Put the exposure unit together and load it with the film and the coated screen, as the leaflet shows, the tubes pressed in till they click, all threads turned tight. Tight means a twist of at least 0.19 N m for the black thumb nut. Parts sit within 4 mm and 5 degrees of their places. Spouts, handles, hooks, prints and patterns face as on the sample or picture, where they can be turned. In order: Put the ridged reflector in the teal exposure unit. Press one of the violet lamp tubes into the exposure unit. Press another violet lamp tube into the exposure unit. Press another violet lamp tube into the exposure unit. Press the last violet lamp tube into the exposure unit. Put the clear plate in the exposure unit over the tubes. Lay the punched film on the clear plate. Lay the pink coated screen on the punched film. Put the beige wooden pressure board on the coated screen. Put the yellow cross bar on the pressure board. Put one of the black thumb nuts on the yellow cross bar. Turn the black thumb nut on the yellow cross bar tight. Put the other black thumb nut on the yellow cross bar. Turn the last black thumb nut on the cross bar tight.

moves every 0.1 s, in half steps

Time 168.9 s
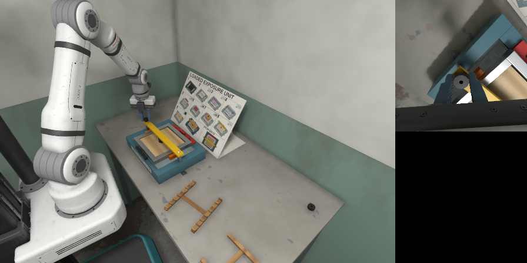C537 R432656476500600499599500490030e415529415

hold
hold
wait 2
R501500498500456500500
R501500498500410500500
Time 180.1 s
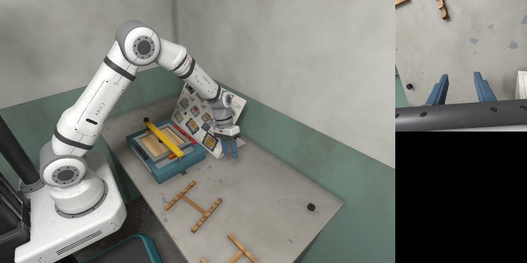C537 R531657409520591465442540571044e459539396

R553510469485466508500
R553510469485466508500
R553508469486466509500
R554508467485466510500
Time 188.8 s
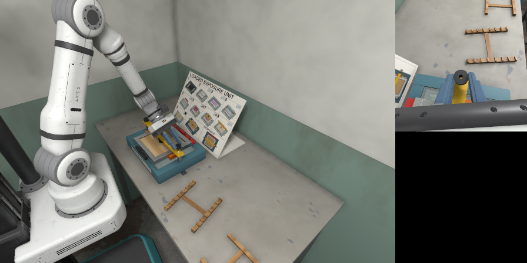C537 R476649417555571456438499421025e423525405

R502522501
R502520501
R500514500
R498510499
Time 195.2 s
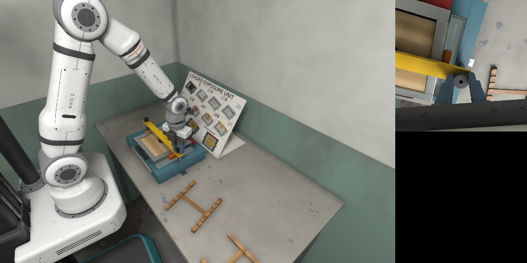C537 R476655417499600500580501440025e433521386

hold
hold
hold
hold
R500498500500454500500
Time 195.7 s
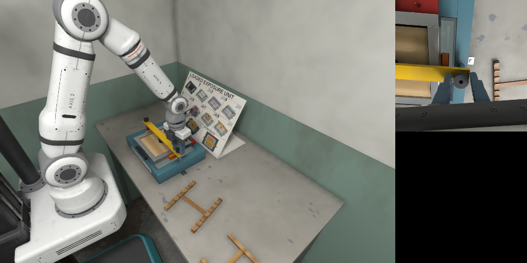C537 R476655417499600500573501431031e433521386

R500498500500408500500
R500500500500388500500
R500500500500388500500
R500500500500386500500
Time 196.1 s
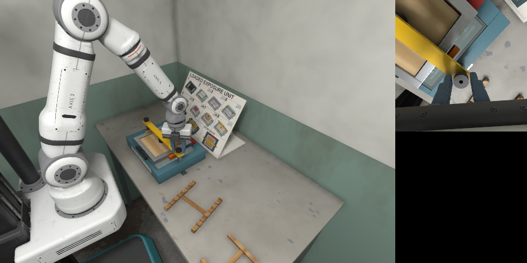C537 R476655417499600500600501497031e433521386

R500500500500386500500
R498500499500386500500
R500500500500386500500
R500500500500386500500
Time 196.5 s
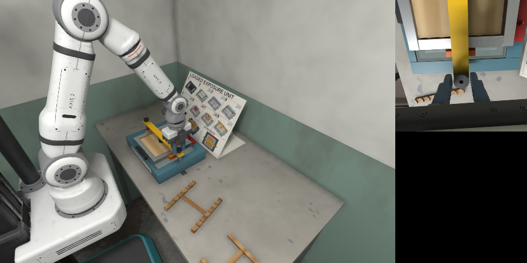C537 R476655417499600500570501571031e433521386

R500500500500386500500
R500500500500386500500
R500498500500386500500
R500498500500388500500
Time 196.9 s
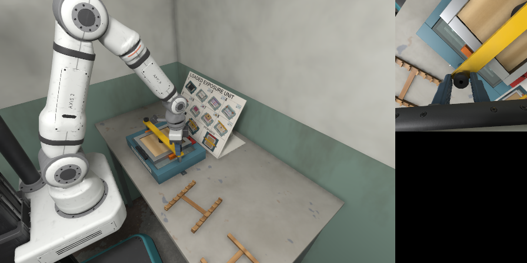C537 R476655417499600500495500600031e433521386

R500500500500388500500
R498500499500386500500
R498500499500386500500
R500500500500386500500
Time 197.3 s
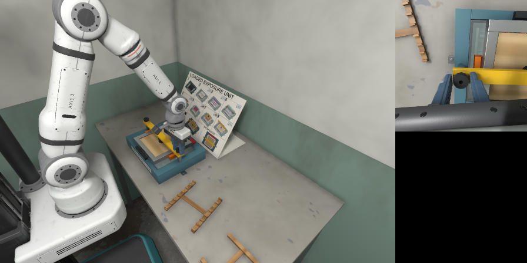C537 R476655417499600500423500564031e433521386

R500500500500386500500
R500500500500386500500
R500498500500386500500
R500500500500386500500
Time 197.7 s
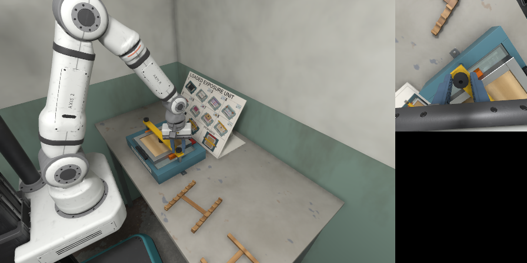C537 R476655417499600500401499487031e433521386

R500500500500386500500
R500500500500386500500
R500498500500386500500
R500500500501386498500
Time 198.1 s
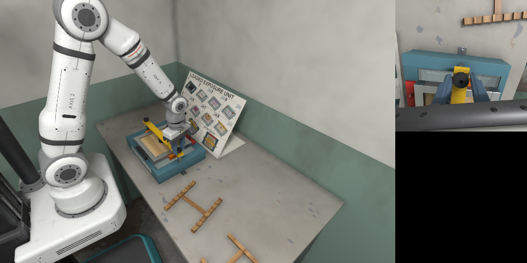C537 R476655417499600500442499418031e433521386

R500500500501394498500
R500500500500432500500
hold
R500500500500496500500
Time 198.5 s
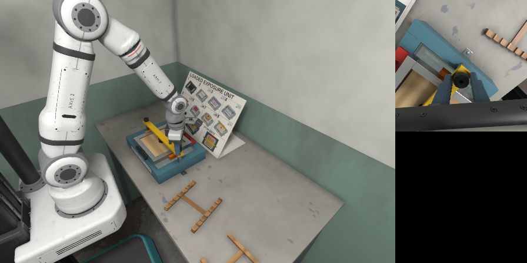C537 R476655418499600500489500401031e433521386

R500500500500500500469
hold
hold
hold
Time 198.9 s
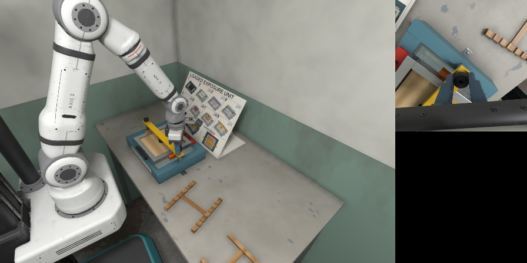C537 R476655417499600500490500401024e433521386

hold
hold
R500500500500546500500
R500500500500592500500
R500500500500612500500
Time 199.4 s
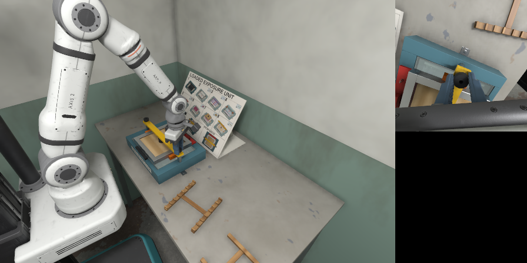C537 R476655417499600500450500413024e433521386

R500500500500614500500
R500500500500614500500
R500500500500614500500
R500500500500614500500
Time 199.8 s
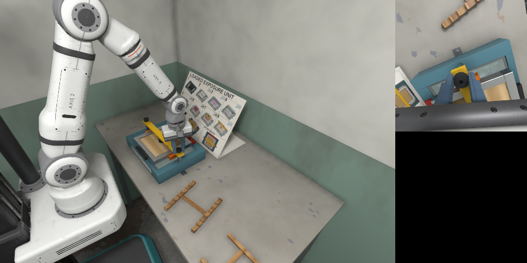C537 R476655417499600500402499478024e433521386

R500500500500614500500
R500500500500614500500
R500500500500614500500
R500500500500614500500
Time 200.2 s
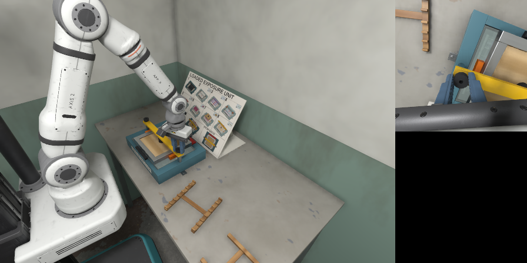C537 R476655417500600500418500557024e433521386

R498500499500614500500
R498500499500614500500
R498500499500614500500
R498500499500614500500
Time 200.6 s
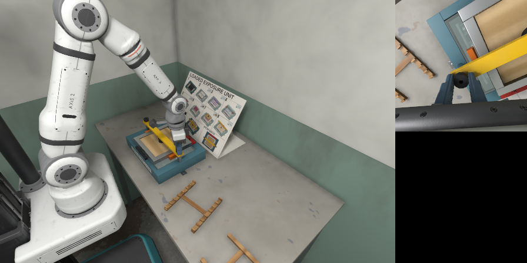C537 R476655417500600500486500599024e433521386

R498500499500614500500
R500500500500614500500
R500500500500614500500
R500500500500614500500
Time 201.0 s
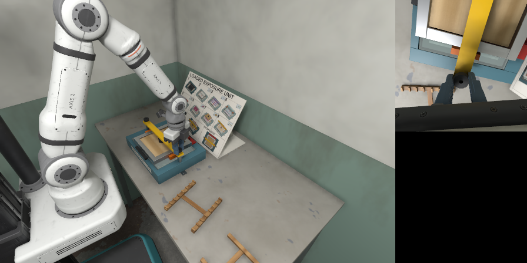C537 R476655417499600500563501577024e433521386

R499500502500614500500
R499500502500614500500
R499500502500614500500
R499500502500614500500
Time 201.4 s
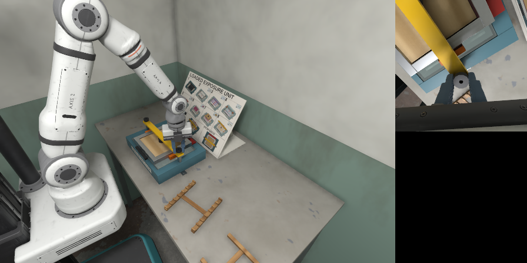C537 R476655417499600500600501506024e433521386

R499500502500614500500
R500500500500614500500
R500500500500606500510
R500500500500568500507
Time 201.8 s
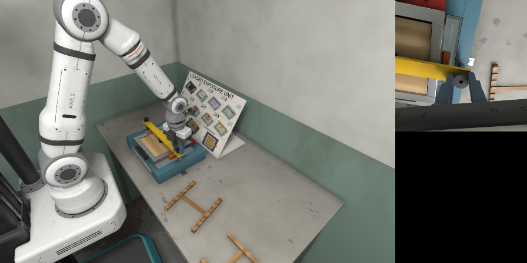C537 R476655417499600500576500435025e433521386

R500500500500526500500
hold
hold
hold
R500498500500454500500
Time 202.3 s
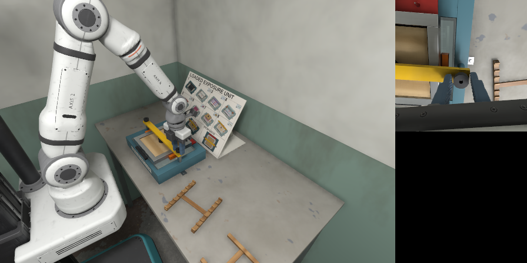C537 R476655417499600500574500433031e433521386

R500498500500408500500
R500500500500388500500
R500500500500388500500
R500500500500386500500
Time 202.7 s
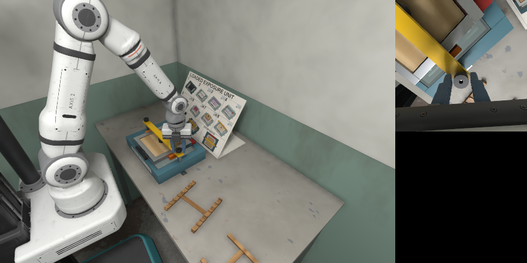C537 R476655417499600500600501507031e433521386

R500500500500386500500
R498500499500386500500
R500500500500386500500
R500498500500386500500
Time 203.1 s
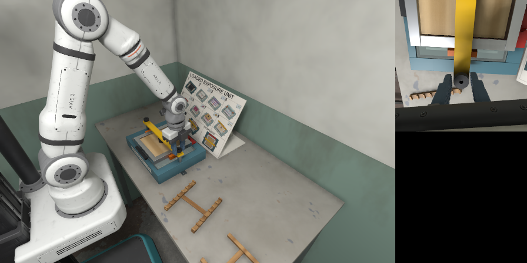C537 R476655417500600500562500578031e433521386

R500500500500386500500
R500500500500386500500
R500500500500386500500
R500500500500388500500
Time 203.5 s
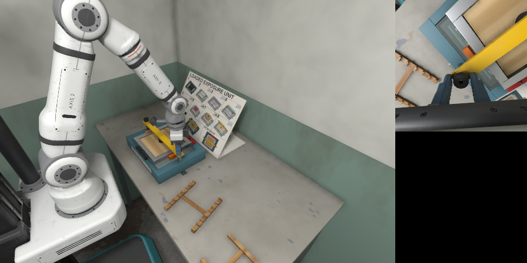C537 R476655417500600500485500599031e433521386

R500500500500388500500
R500500500500386500500
R500498500500386500500
R498498499500386500500
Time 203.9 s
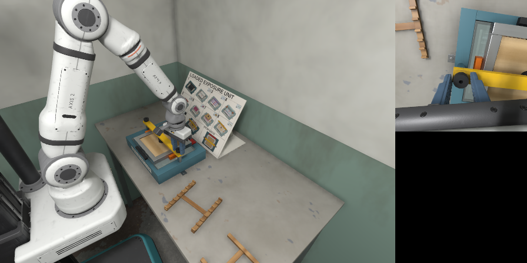C537 R476655418499600500417499556031e433521386

R500500500498386499500
R500500500498386499500
R500500500500386500500
R500500500500386500500
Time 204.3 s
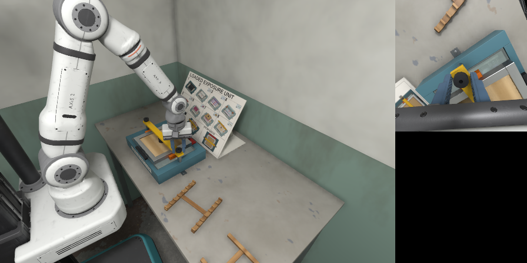C537 R476655417499600500403499477031e433521386

R500500500500386500500
R500500500500386500500
R500500500500386500500
R500500500500386500500
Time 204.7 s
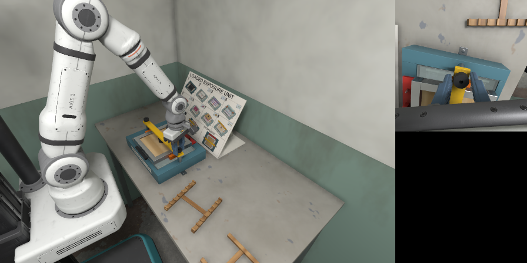C537 R476655417499600500451500413031e433521386

R500498500500394500500
R500498500500432500500
hold
hold
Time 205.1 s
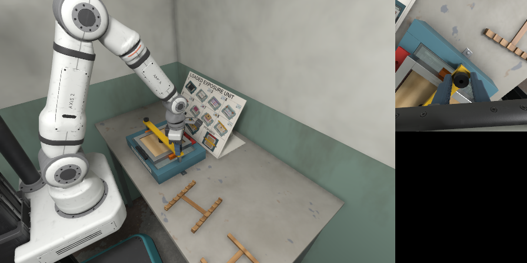C537 R476655418499600500489500401031e433521386

R500500500500500500469
hold
hold
hold
hold
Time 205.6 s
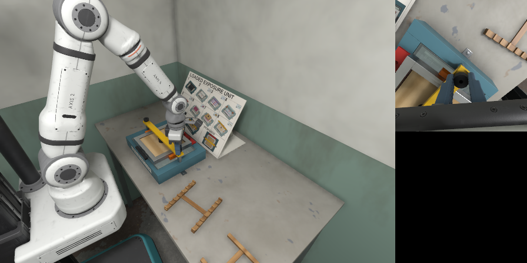C537 R476655417499600500489500401023e433521386

hold
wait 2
R500500500500546500500
R500500500500592500500
R500500500500612500500
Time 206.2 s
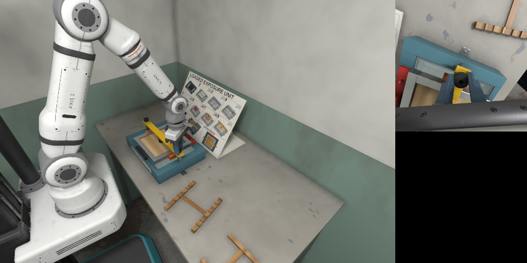C537 R476655417499600500450499414023e433521386

R500500500500614500500
R500500500500614500500
R500500500500614500500
R500500500500614500500
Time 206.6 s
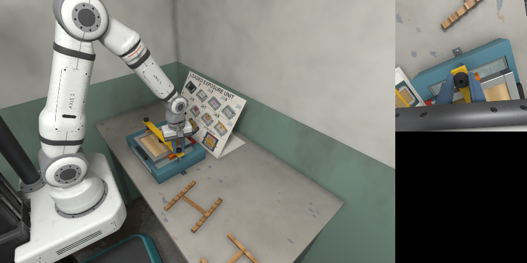C537 R476655417499600500402499478023e433521386

R500500500500614500500
R500500500500614500500
R500500500500612500500
R500500500500612500500
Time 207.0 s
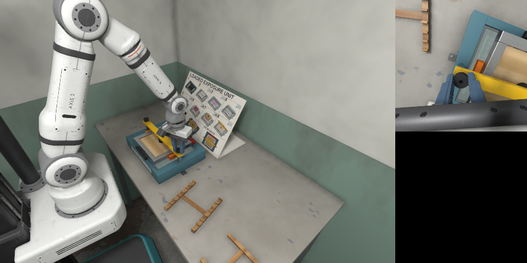C537 R476655417499600500418500557023e433521386

R500500500500614500500
R500500500500614500500
R500500500500614500500
R500500500500614500500
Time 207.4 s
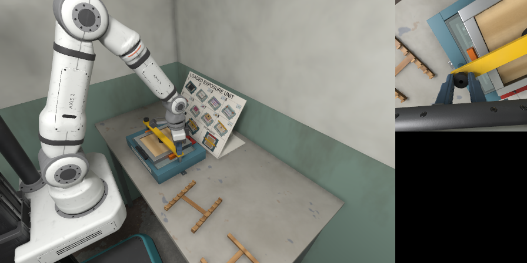C537 R476655417499600500486500599023e433521386

R500500500500614500500
R500500500500614500500
R500500500500614500500
R500500500500614500500
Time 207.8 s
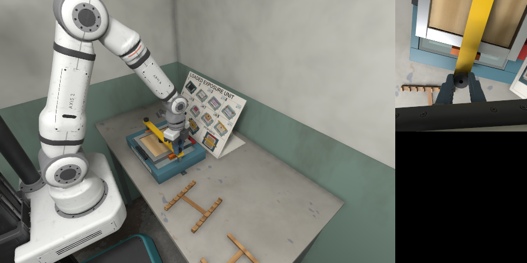C537 R476655417499600500563501578023e433521386

R500500500500614500500
R500500500500614500500
R500500500500614500500
R500500500500614500500
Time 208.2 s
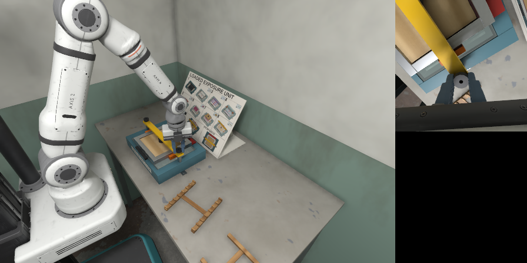C537 R476655417499600500600501506023e433521386

R500500500500614500500
R500500500500614500500
R500500500500606500510
R500500500500568500508
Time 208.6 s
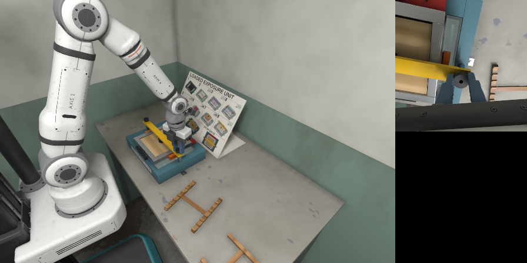C537 R476655417499600500576501435023e433521386

hold
R500500500500504500500
hold
hold
R500500500500454500500
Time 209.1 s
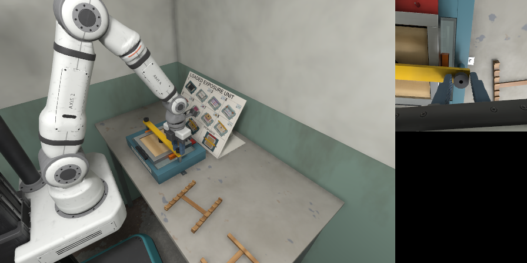C537 R476656417499600500573500431031e433521386

R500500500500408500500
R500500500500388500500
R498500499500386500500
R498500499500386500500
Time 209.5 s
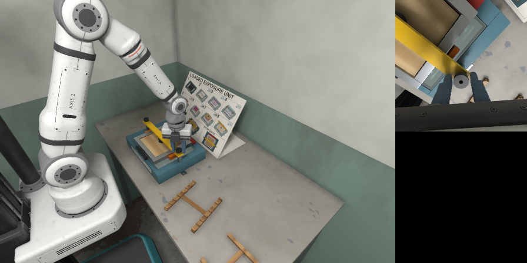C537 R476656417499600500600501497031e433521386

R500498500500386500500
R500498500500386500500
R500500500500386500500
R500500500500386500500
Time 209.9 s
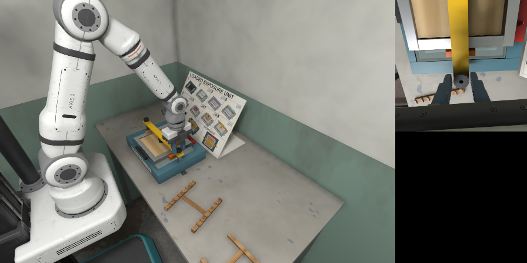C537 R476655417500600500570500572031e433521386

R500500500500386500500
R500500500500386500500
R500500500500386500500
R500500500500386500500
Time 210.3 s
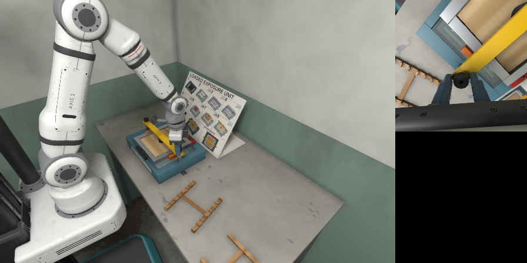C537 R476656417499600500494500600031e433521386

R500500500500386500500
R500500500500386500500
R500500500500386500500
R500500500500386500500
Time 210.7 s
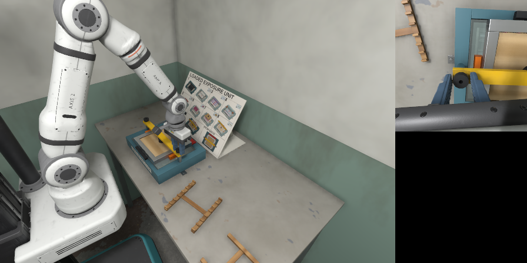C537 R476656418499600500423499564031e433521386

R500500500500386500500
R500498500500386500500
R500498500500386500500
R500500500500386500500
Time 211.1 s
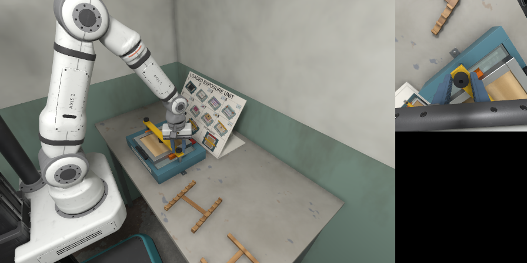C537 R476655418499600500401499486031e433521386

R498500499501388498500
R500500500501388498500
R500498500500386500500
R500500500498386499500
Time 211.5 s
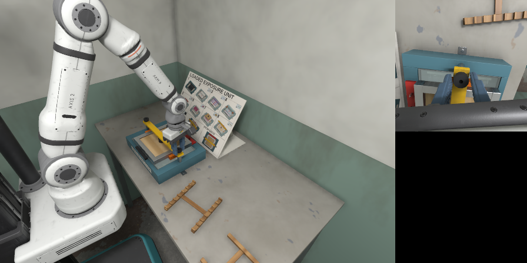C537 R476655417499600500443500418031e433521386

R500500500500394500500
R498500499500432500500
R500500500500474500500
R500500500
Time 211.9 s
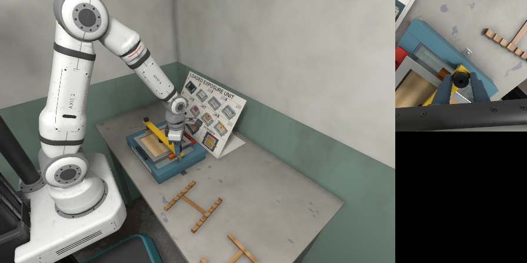C537 R476656417499600500490500401031e433521386

R500500500500500500469
hold
hold
hold
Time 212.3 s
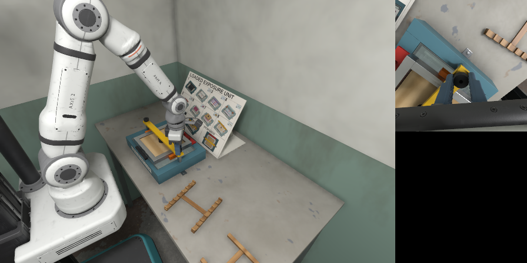C537 R476656417499600500490500401024e433521386

hold
hold
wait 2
R500500500500546500500
R500500500500592500500
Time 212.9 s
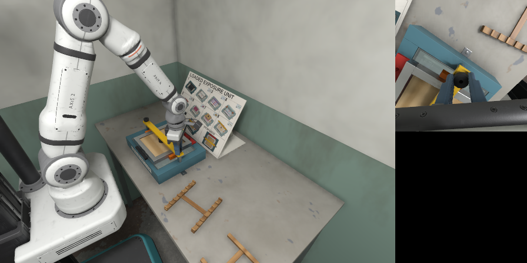C537 R476656417499600500469499405024e433521386

R500500500500612500500
R500500500500612500500
R500500500500614500500
R500500500500614500500
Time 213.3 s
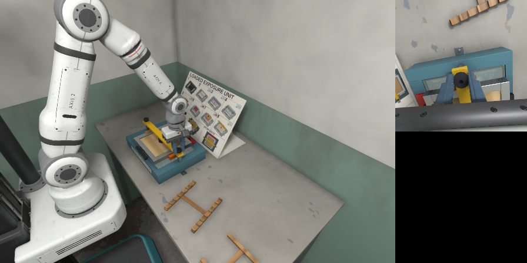C537 R476656418499600500409499458024e433521386

R500500500500614500500
R500500500500614500500
R500500500500614500500
R498500499500614500500
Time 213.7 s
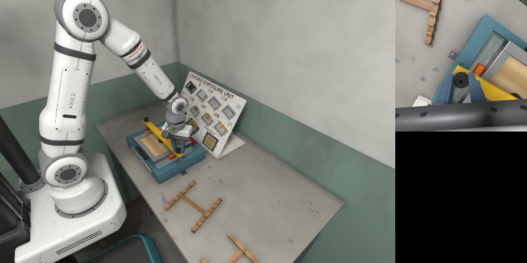C537 R476656418499600500408499538024e433521386

R498500499500614500500
R498500499500614500500
R498500499500614500500
R498500499500614500500
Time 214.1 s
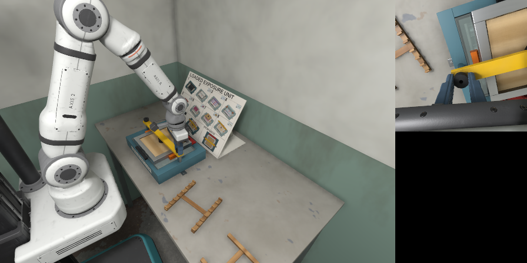C537 R477656417499600500465499594024e433521386

R498500499500614500500
R498500499500614500500
R498500499499614502500
R497500501499614502500
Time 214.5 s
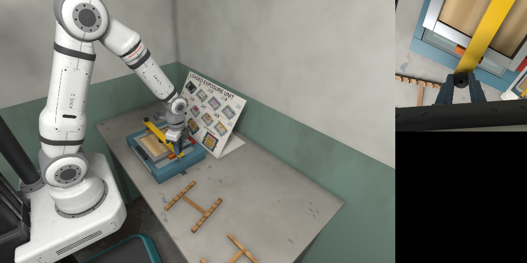C537 R477656417500600500546500589024e433521386

R497500501499614502500
R497500501499614502500
R499500502500614500500
R499500502500614500500
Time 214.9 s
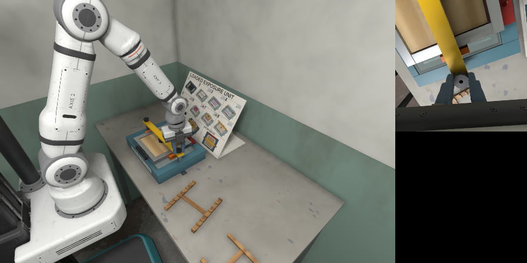C537 R476656417500600500596500527024e433521386

R499500502502614501500
R499500502502614501500
R499500502502614501500
R499500502500606500510
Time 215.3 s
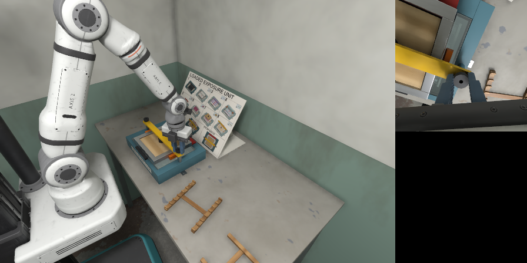C537 R476656417500600500585500448024e433521386

R499498502502568501507
R499498502502526501500
hold
R500500500
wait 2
